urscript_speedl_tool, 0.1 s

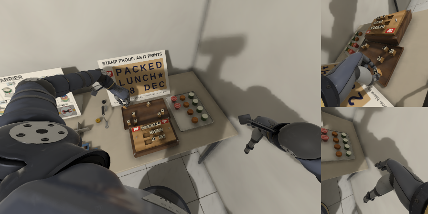R 328 447 208, 0 100 0, 49 0 87, 96, tips 15 -12 123, 21 106 124, 4 106 125, -13 107 122, -28 104 102. L -225 642 513, 0 100 0, -96 0 29, 5, tips 15 -33 124, 16 -61 125, 7 -44 71, -10 -40 63, -21 -39 57. Base. Head 29 52. Camera 708, 0 79 61, 100 0 0

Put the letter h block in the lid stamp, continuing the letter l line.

speedl(in_tool([0.000, 0.000, 0.000, 0.00, 0.00, 0.00]), a=5) # right
rq_move(0) # right
set_thumb([0.000, 0.000, 0.000]) # right
set_index([0.000, 0.000, 0.000]) # right
set_middle([0.000, 0.000, 0.000]) # right
set_ring([0.000, 0.000, 0.000]) # right
set_little([0.000, 0.000, 0.000]) # right
speedl(in_tool([0.116, -0.192, -0.123, 0.08, -0.02, 0.82]), a=5) # left
rq_move(255) # left
set_thumb([0.000, 0.000, 0.000]) # left
set_index([0.000, 0.000, 0.000]) # left
set_middle([0.000, 0.000, -0.010]) # left
set_ring([0.000, 0.000, 0.000]) # left
set_little([0.000, 0.000, 0.000]) # left
set_base([0.000, 0.000, 0.00])
set_head([0.00, 0.00])
